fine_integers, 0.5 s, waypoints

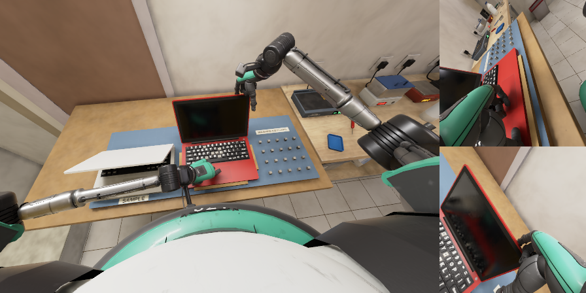R 510 -156 1068, -15 -8 -99, 89 42 -17, 59, tips 15 -3 125, 14 99 125, 6 43 74, -10 40 66, -22 39 59. L 292 24 877, 20 8 -98, -35 94 0, 27, tips 16 -18 106, 16 -75 106, 6 -44 74, -10 -40 66, -21 -39 60. Base. Head -7 58. Camera 70 -8 1465, 53 -6 -85, -11 -99 0
51048,-15649,106798,-16368,-25722,2234,5882,1510,-260,12463,1402,9894,12482,645,4349,7376,-1008,4030,6591,-2159,3928,5944,29187,2392,87695,-5225,28843,574,2712,1570,-1752,10644,1638,-7549,10623,637,-4380,7412,-981,-4018,6583,-2108,-3927,5983,0,0,0,-1138,10042

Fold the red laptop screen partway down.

45984,-15522,108434,-16172,-25361,3001,5600,1515,-259,12466,1585,9371,12539,647,4367,7345,-1010,4000,6561,-2130,3931,5946,29097,2518,86859,-5220,28881,679,2810,1656,-1768,10638,1592,-7676,10864,639,-4387,7367,-987,-4019,6535,-2083,-3930,5998,-13,-5,-3,-1125,10035
